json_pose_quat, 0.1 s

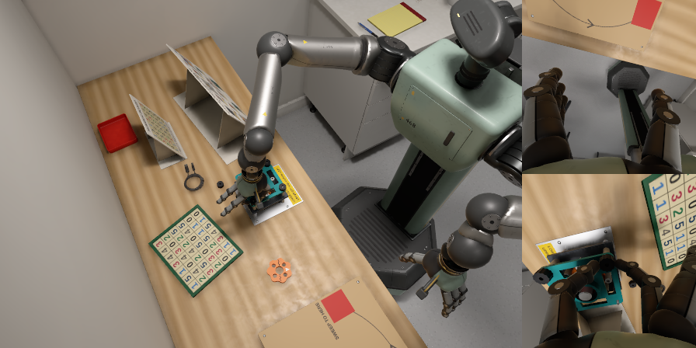R 599 -228 119, 5 -1 -100, 95 -30 5, 22, tips 0 -23 145, 23 103 128, 0 16 147, -23 103 129. L 440 282 276, 0 0 -100, 0 -100 0, 126, tips 0 76 145, 23 -74 147, 0 -74 147, -23 -74 147. Base. Camera 887 263 1222, -29 -43 -86, -80 60 -4
{"right": {"position": [0.599, -0.228, 0.119], "rotation": [0.020, 0.805, 0.592, 0.016], "gripper": 0.022, "thumb": [0.000, -0.023, 0.145], "index": [0.023, 0.103, 0.128], "middle": [0.000, 0.016, 0.147], "ring": [-0.023, 0.103, 0.129]}, "left": {"position": [0.440, 0.282, 0.276], "rotation": [0.002, 1.000, 0.000, 0.000], "gripper": 0.126, "thumb": [0.000, 0.076, 0.145], "index": [0.023, -0.074, 0.147], "middle": [0.000, -0.074, 0.147], "ring": [-0.023, -0.074, 0.147]}, "base": [0.000, 0.000, 0.000]}

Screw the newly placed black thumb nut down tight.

{"right": {"position": [0.599, -0.228, 0.120], "rotation": [0.019, 0.759, 0.651, 0.017], "gripper": 0.021, "thumb": [0.000, -0.024, 0.145], "middle": [0.000, 0.015, 0.148], "ring": [-0.023, 0.104, 0.128]}}
